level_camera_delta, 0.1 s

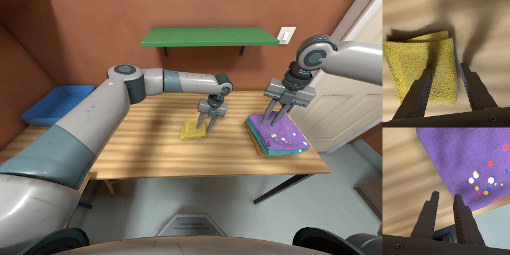R 319 382 365, 0 100 0, 86 0 -51, 25. L 66 525 461, -21 98 1, 98 21 -6, 49. Base. Head 0 49. Camera 554, 0 75 66, 100 0 0

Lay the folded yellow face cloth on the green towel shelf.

R500500500 L499504500 B500500500 E499500
